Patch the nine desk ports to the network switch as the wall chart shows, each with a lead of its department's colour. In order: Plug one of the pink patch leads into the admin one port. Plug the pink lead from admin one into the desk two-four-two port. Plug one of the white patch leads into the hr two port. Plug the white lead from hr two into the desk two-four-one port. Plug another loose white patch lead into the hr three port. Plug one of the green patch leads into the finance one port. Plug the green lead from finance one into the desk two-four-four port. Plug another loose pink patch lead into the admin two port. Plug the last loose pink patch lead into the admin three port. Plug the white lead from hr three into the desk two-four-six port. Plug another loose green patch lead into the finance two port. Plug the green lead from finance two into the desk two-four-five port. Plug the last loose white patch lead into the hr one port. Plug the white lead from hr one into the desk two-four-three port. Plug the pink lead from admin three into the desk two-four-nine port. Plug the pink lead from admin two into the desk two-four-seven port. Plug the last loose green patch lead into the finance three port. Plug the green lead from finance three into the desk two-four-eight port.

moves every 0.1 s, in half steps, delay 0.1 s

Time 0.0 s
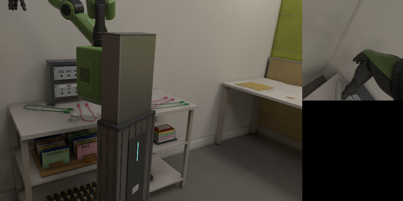C517 R331497607500600500416500555096t515488623i521606624m504606625r487607622e408494582

hold
Rm500498500
Ri498500500m500481499r500489501
Ri496500500m500456485r500458494
Ri495500500m502445462r502437467
Rm502460457r503450448
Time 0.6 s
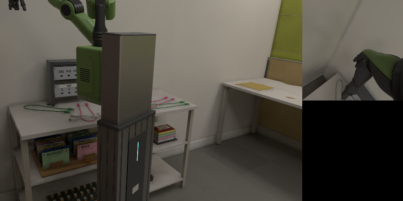C517 R331497607500600500416500555080t515488623i517606624m504560608r488561613e408494582

Ri498500500m502483470r502479458
Rr501497480
Rm500499494r500499493
Rm500500495r500500495
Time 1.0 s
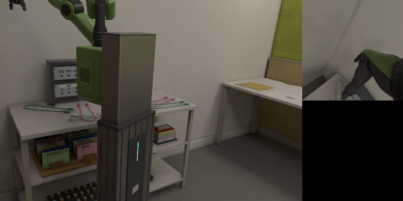C517 R331497607500600500416500555071t515488623i515605624m506543579r490540571e408494582

E494502
E482505
E473507
E476506
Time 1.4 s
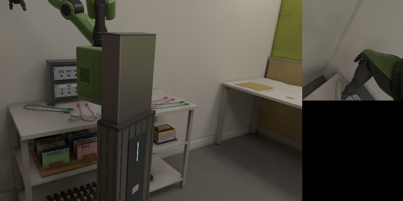C517 R331497607500600500416500555072t515488623i515606624m506543574r490540566e408494582

hold
hold
hold
hold
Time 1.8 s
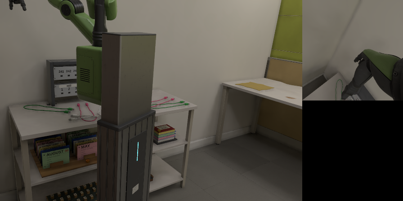C517 R331497607500600500416500555072t515488623i515606624m506543574r490540566e408494582

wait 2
R502516518500496496500t500503501i500497501
R502534538498490492500t500511501i500489501
R504552558498486490500t500511501i500489501
R506566570500482490500t500513500i500487500
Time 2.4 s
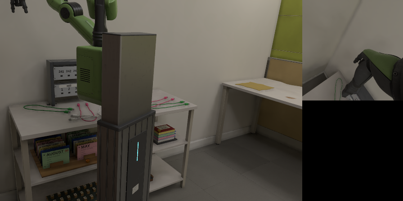C517 R332501612503600500414503551060t515495625i515597625m506543574r490540566e406498586

R508572578506480494500t500511500i500487500
R510576580510480500500t500512500i500487500
R512576582516482506500t500514500i500487500
R514574578520484510500t500512500i500488500
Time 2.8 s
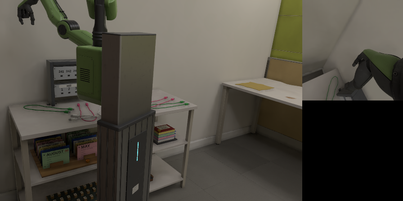C517 R334517629506600506408503539038t515510624i515581625m506543574r490540566e398519600

R518568566522486510500t500510500i500490500
R520560552520490508500t500508500i500496500
R520548540516494506500t500501500i500497500
R516536530514496504500t501512497i501485496m500500498r500501498
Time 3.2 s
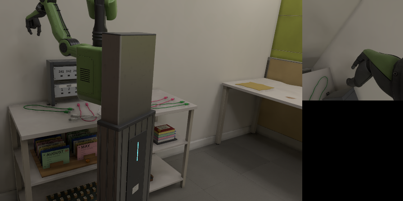C517 R337531642498598520405492530020t515522625i516571625m506543574r490540566e397543608

R510520518t500503499i500497499m500501500r500500499
Rt501514497i501488497m500500498r500500498
R500500500500500500500t499496501i499507502m500500501r500500501
hold
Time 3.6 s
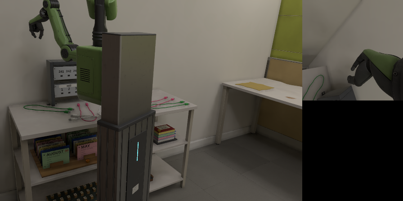C517 R339535646496597525405489528005t516532622i516560623m506543572r490540565e398551611

R500498500m500500502
R500492500t500497501e500494500
R500482498e500484500
R500472498e500474500
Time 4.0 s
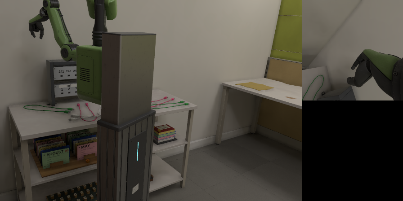C517 R339533646496597525405489528017t515524624i515569625m506543574r490540566e398550611

R500462498e500464500
R500452500e500452500
R500442500e500444500
R500444500e500446500
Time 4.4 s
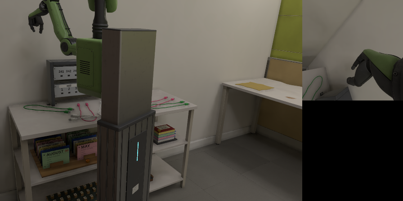C517 R339524646496597525405489528017t515524624i515569625m506543574r490540566e398542611

R500452500e500454500
R500454500e500456500
R500456500e500456500
R500452500e500454500
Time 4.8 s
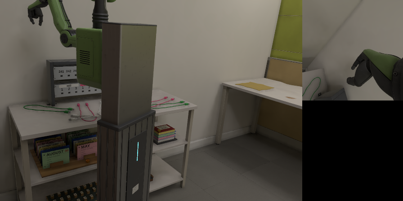C517 R339514646496597525405489528017t515524624i515569625m506543574r490540566e398531611

R500454500e500456500
R500452500e500454500
R500456500e500456500
R500452500e500454500
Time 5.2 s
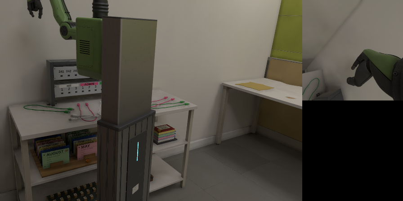C517 R339503646496597525405489528017t515524624i515569625m506543574r490540566e398519611

R500454500e500456500
R500454500e500454500
R500456500e500456500
R500460500e500462500
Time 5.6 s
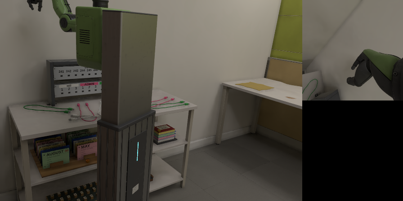C517 R339494646496597525405489528017t515524624i515569625m506543574r490540566e398511611

R500470500e500470500
R500482500
hold
hold
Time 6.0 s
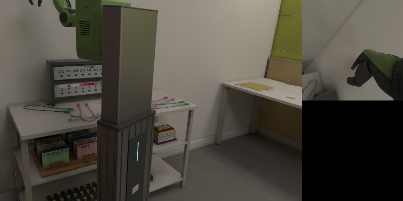C517 R339489646496597525405489528017t515524624i515569625m506543574r490540566e398505611

hold
hold
R500498498
B500500506
B500500520
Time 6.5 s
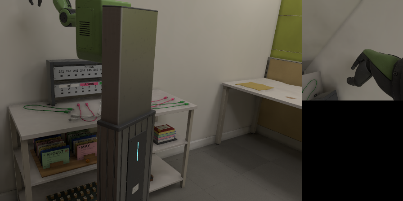C517 R339488646496597525405489528017t515524624i515569625m506543574r490540566e398505611

R498498498 B500500539
R494500496 B500500555
B500500564
R496500496 B500500567
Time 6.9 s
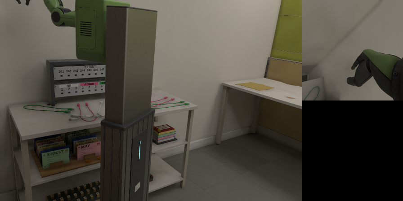C517 R322489626492597524402489513017t515524624i515569625m506543574r490540566e386504600

B500500565
B500500556
B500500542
R503498503 B500500524
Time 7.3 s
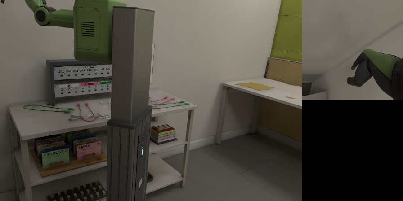C517 R307488603489597522401489498017t515524624i515569625m506543574r490540566e375504588

hold
R503500505
R503500503
hold
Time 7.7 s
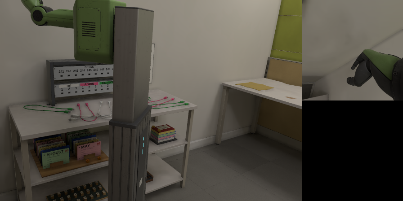C517 R306488599488597522401489496017t515524624i515569625m506543574r490540566e373504585

hold
hold
hold
hold
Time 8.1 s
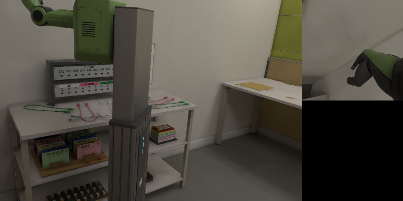C517 R305488599488597522401489496017t515524624i515569625m506543574r490540566e373504585

R509516518499504502500
R518534535501508504500
R527552551503512505500
R536560561503514505500
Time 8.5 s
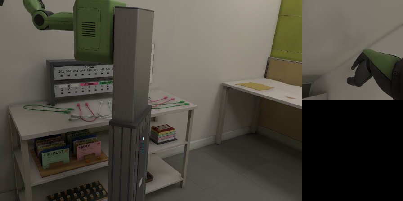C517 R308493604487596523401487500017t515524624i515569625m506543574r490540566e373509587

R550574565504516506500
R559582562508518507500
R566588556509516505500
R567590550510514501500
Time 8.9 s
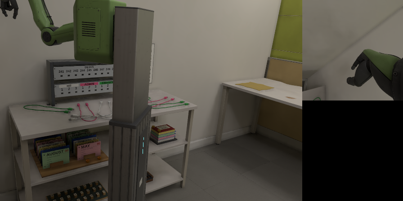C517 R319509617485595529402481511017t515524624i515569625m506543574r490540566e379528595

R566592541512512496500
R566596537511510493500
R565598533511510491500
R565598533513508492500
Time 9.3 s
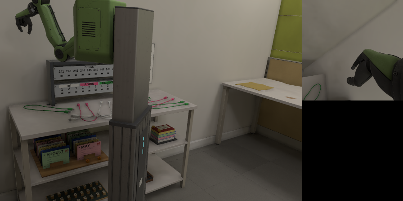C517 R334531626491592539403483518017t515524624i515569625m506543574r490540566e397553603

R564598534519504494500
R563598538522502497500
R564598543528496497500
R567594546535490497500
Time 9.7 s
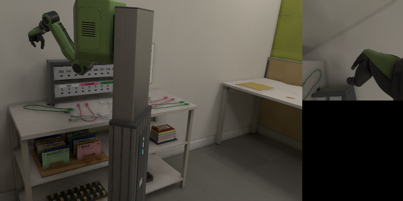C517 R346549634494586551403483518017t515524624i515569625m506543574r490540566e414566607

R569594546539482496500
R569594545540476494500
R567598544538470488500
R566598543535466482500
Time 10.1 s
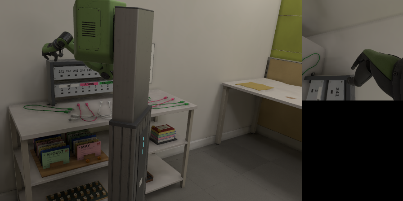C517 R361568644488569572401484499017t515524624i515569625m506543574r490540566e449573616

R564598543530464479500
R564600541523462476500
R564598543516464478500
R565598545510468478500
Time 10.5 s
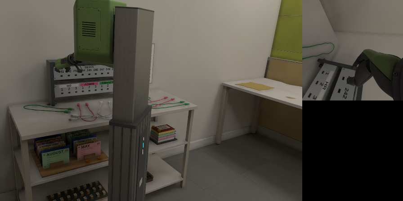C517 R374589654478556580404503471017t515524624i515569625m506543574r490540566e478559628

R564596549501474484500
R563592551496482488500
R564588553492490493500
R566586556488498498500
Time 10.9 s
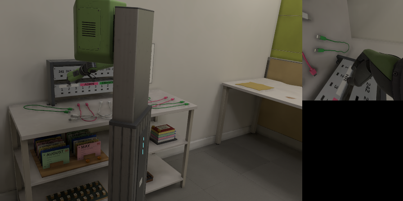C517 R387609664471558576411514456017t515524624i515569625m506543574r490540566e487546634

R564584553484506503500
R558578547485512506500
R547570537489514507500
R532562525494512506500
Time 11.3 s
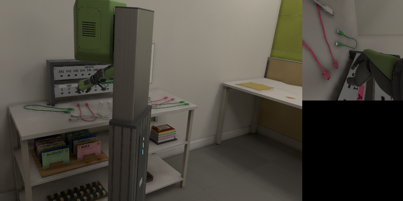C517 R400626675473564571409507459017t515524624i515569625m506543574r490540566e490549630

R518552515498508506500
R508540507500506506500
R502522501
hold
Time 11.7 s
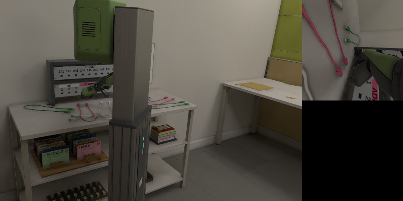C517 R404636678474565572407502464017t515524624i515569625m506543574r490540566e488558624

hold
hold
hold
R500498500500500500500
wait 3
R502510501502500501500
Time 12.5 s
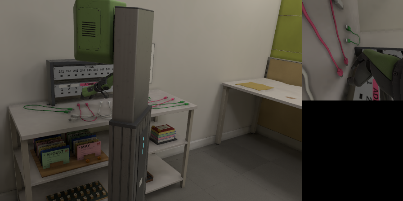C517 R403636678474565572407502464017t515524624i515569625m506543574r490540566e488559623

R503522503503498503500t500501500
R503530503505498504500
R501532504507498504500t500502500
R501530504507498504500t500506499i500496499m500500499r500500499
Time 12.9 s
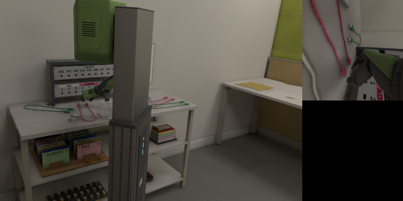C517 R404641679472562573407501463016t515525624i515569625m506543574r490540566e486562621

R501524503505500504500t500501500i500498500m500501500r500499500
R502518501503500503500t500504499i500496499m500500499r500500499
R499514502t500498500i500501500m500500501r500500501
R502508501502500501500
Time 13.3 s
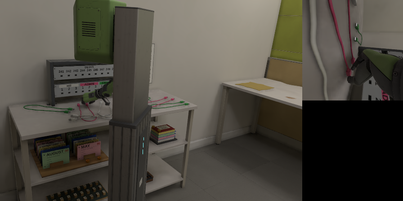C517 R404646679470559575407500463011t515529624i515566624m506543574r490540565e481568617

R500502500
hold
Ri499500501
hold
R498502499
hold
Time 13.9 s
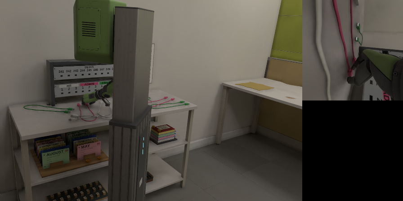C517 R404646679469558575407500463014t515526624i515568626m506543575r490540566e481568617

hold
R500502500
hold
hold
